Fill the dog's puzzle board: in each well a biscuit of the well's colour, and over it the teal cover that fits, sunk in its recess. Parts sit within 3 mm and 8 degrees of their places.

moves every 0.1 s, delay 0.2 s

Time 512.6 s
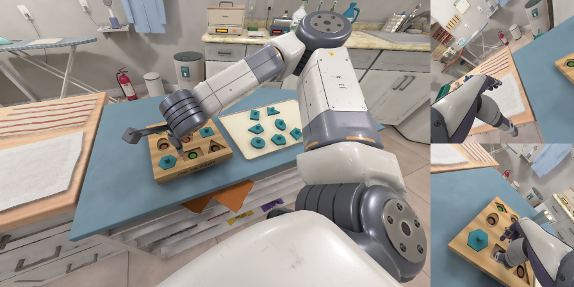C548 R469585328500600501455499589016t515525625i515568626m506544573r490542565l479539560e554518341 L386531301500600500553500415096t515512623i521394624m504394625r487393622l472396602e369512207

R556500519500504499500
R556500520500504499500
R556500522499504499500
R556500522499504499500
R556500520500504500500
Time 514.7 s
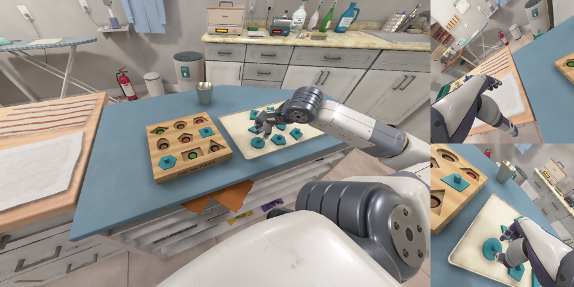C548 R541597353500600500470500595014t515526625i515567626m506544574r490540566l479539560e620566289 L386531301500600500553500415096t515512623i521394624m504394625r487393622l472396602e369512207

Rt500504500i501494500
Rt500501500i500497500
Rt500505499i500495498m500500499r500500499l500500499
Rt500508498i501492497m500500497r500500497l500500497
Rl501500497
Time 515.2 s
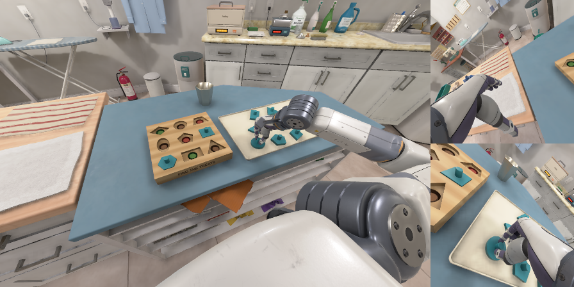C548 R541601353500600500470500596006t515531625i516560626m506544574r490540566l479539559e620567288 L386531301500600500553500415096t515512623i521394624m504394625r487393622l472396602e369512207

Rt501510497i502491497m500500497r500500497
R500495500m500500497r500500497l501501498
R500487500t501509498m500500497l500500498
R495474501m500500497r500500497l500500498
R487462503m500500497l500500498
R474459507
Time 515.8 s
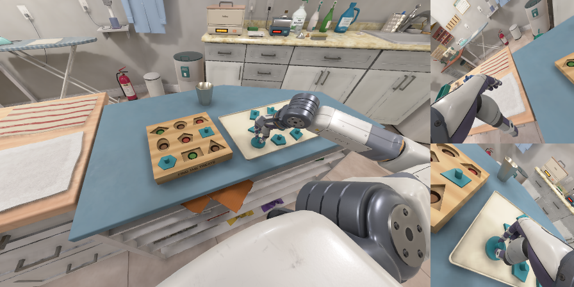C548 R541599353500600500470500596004t515532625i516559626m506544569r491540561l479540555e620566288 L386531301500600500553500415096t515512623i521394624m504394625r487393622l472396602e369512207

R460465510m500500497r499501498l500501498
R449477512
R443486514
R442494514r500502499
R442498514e452455545
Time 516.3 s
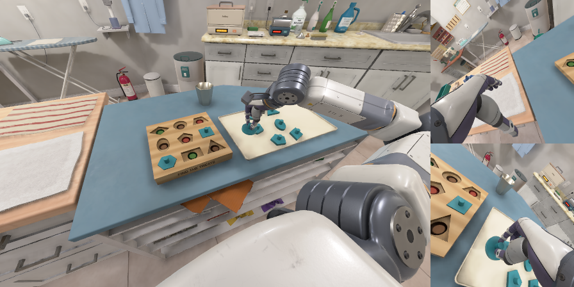C548 R527583356500600500470500596005t515532625i516559626m506544565r490541558l479541553e613551308 L386531301500600500553500415096t515512623i521394624m504394625r487393622l472396602e368512207

R442499513
R442499514
R443500513
R442500514
R442501514e442481522
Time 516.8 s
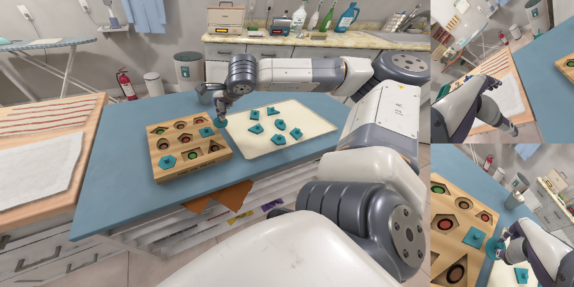C548 R499581363500600500471501596005t515532625i517559626m506544565r490542557l479541552e589530330 L386531301500600500553500415096t515512623i521394624m504394625r487393622l472396602e369511207

R442502514e441485518
R444506513e443491515
R446511513e445497512
R457516510e455503509
R473519507t502509497i500492498
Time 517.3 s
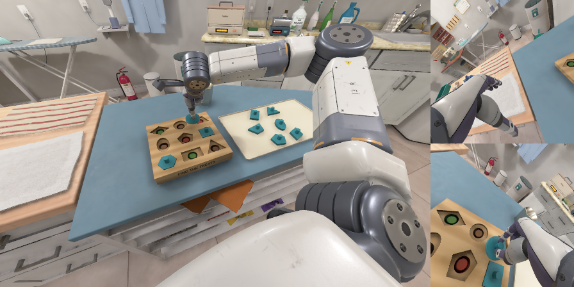C548 R470582370500600500470501596005t515532625i517559626m506544565r490542557l479541552e561522341 L386531301500600500553500415096t515512623i521394624m504394625r487393622l472396602e369511207

R488516503
hold
R500502500
hold
hold
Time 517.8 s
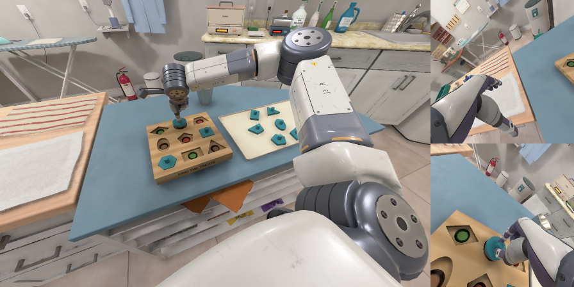C548 R458589373500600500471500596004t516533624i515560626m506544565r490542557l479541552e547524344 L386531301500600500553500415096t515512623i521394624m504394625r487393622l472396602e369511207

hold
hold
R501503500502500500500
R501506499503500501500t500506499i501493498
R501510499t500502499i500498499
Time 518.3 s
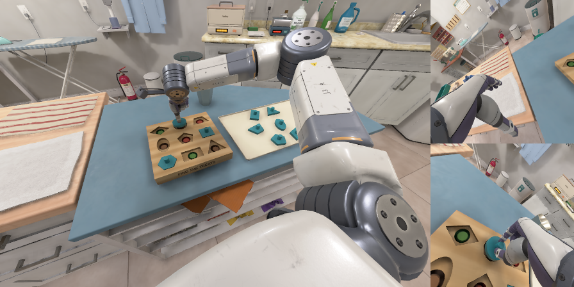C548 R458589373500600500470500596004t516533624i515560626m506544565r490542557l479541552e547524344 L386531301500600500553500415096t515512623i521394624m504394625r487393622l472396602e369512207

R500511499501500500500t500499500i500501500
R500509500t500497500i499503500
R500505500t500495500i499505500
Rt500492500i500509499m500499504r500499504l500500502
Rt499496500i500506499m500499505l500499503
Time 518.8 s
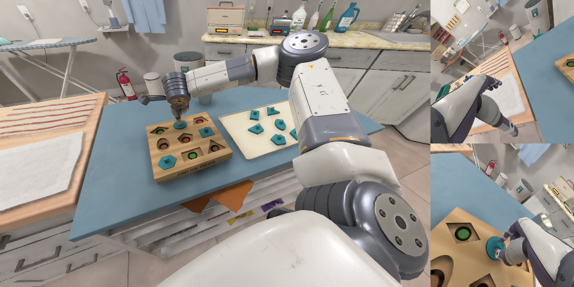C548 R458593373500600503470497596007t516531624i515561626m506544565r490542557l479541552e547526344 L386531301500600500553500415096t515512623i521394624m504394625r487393622l472396602e369512207

Rm500500504r500499503
Rm500500502r500500502l501498503
Rm500500502r500500502l501498503
R500495500i500499500m500500502
R500486500m500500502r500500502l500500502
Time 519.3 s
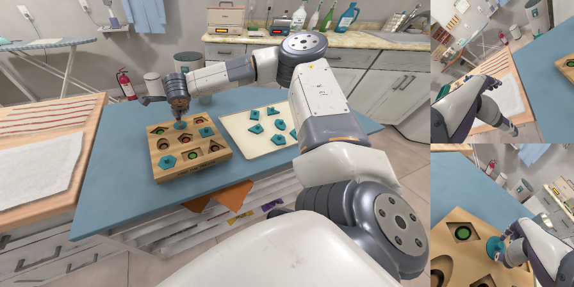C548 R458594373500600503470497595016t515525624i515569625m506543569r490541562l479539556e547526345 L386531301500600500553500415096t515512623i521394624m504394625r487393622l472396602e369511207

R511479498500501500500m500500502r500500502
R530479496500503500500m500500502r500500502
R549484493500505500500m500500502l500501501
R559490492499506500500m500500502r500499501
R562495491499506500500m500501502r500499501
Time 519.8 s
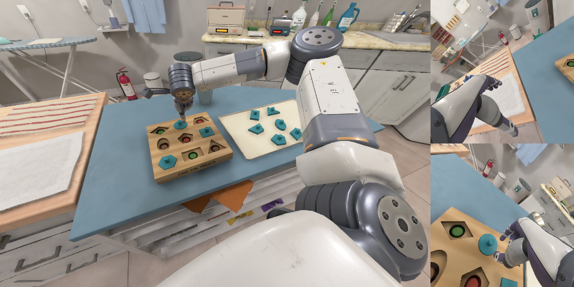C548 R465587372500600503473497596015t515525624i515568625m506543572r490541565l479538559e552524343 L386531301500600500553500415096t515512623i521394624m504394625r487393622l472396602e369512207

R561498492499506500500e556508481
R560500491499506500500
R560500491499506499500
R562501491499506499500
R562500492499506499500
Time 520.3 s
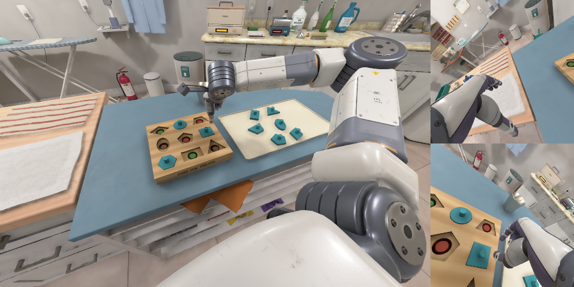C548 R495584368499600502483498598016t515525624i515568625m507544574r490540566l478539559e580527335 L386531301500600500553500415096t515512623i521394624m504394625r487393622l472396602e369511207

R561500492499506500500
R560500491500506500500
R561501491500506499500
R561500491499506499500
R561502491499506499500
